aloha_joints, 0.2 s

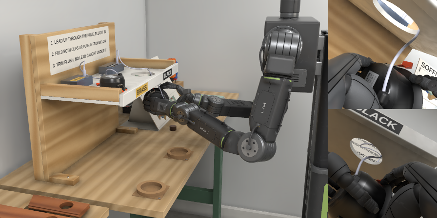R joints -3 12 -35 111 81 28 -72, 507 -40 181, 92 23 -32, 34 -5 94, 70, tips 14 -2 104, 18 80 106, 3 81 105, -11 81 102, -23 81 89. L joints 6 14 -29 106 18 -14 75, 527 -13 176, 35 -93 -13, -93 -33 -17, 75, tips 12 2 104, 17 -88 103, 3 -85 106, -11 -81 103, -23 -83 88. Torso joints 844. Base. Camera 106 1460 588, 25 -93 -28, -97 -26 -1
[0.105, 0.238, -0.507, 1.855, 0.310, -0.251, 1.309, 0.94, 0.012, 0.002, 0.104, 0.017, -0.088, 0.103, 0.003, -0.085, 0.106, -0.011, -0.081, 0.103, -0.023, -0.083, 0.088, -0.053, 0.217, -0.603, 1.932, 1.414, 0.489, -1.256, 0.86, 0.014, -0.002, 0.104, 0.018, 0.080, 0.106, 0.003, 0.081, 0.105, -0.011, 0.081, 0.102, -0.023, 0.081, 0.089, 0.844, 0.000, 0.000, 0.000]

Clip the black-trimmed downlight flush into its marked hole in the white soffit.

[0.105, 0.239, -0.507, 1.859, 0.310, -0.254, 1.309, 0.75, 0.013, -0.030, 0.103, 0.017, -0.074, 0.107, 0.003, -0.067, 0.106, -0.011, -0.076, 0.104, -0.023, -0.083, 0.088, -0.012, 0.221, -0.618, 1.889, 1.405, 0.493, -1.240, 0.86, 0.013, -0.002, 0.104, 0.018, 0.080, 0.106, 0.003, 0.080, 0.105, -0.011, 0.081, 0.102, -0.023, 0.081, 0.090, 0.843, 0.000, 0.000, 0.000]
